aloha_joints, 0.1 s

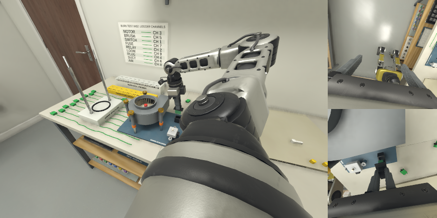R joints 55 111 -74 102 -84 84 -10, 206 -568 123, -21 -1 -98, 4 -100 0, 15. L joints 155 41 -111 105 -38 102 -119, 299 164 442, 0 0 -100, 0 -100 0, 110. Torso joints 408. Base. Head -66 38. Camera 75 -79 494, 32 -72 -61, -91 -41 0
[2.712, 0.713, -1.929, 1.841, -0.659, 1.783, -2.070, 1.00, 0.966, 1.931, -1.288, 1.780, -1.463, 1.458, -0.172, 0.13, 0.408, 0.000, 0.000, 0.000, -1.153, 0.662]

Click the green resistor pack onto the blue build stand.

[2.712, 0.713, -1.929, 1.842, -0.659, 1.783, -2.070, 1.00, 0.949, 1.914, -1.327, 1.774, -1.476, 1.399, -0.164, 0.00, 0.408, 0.000, 0.000, 0.000, -1.152, 0.662]
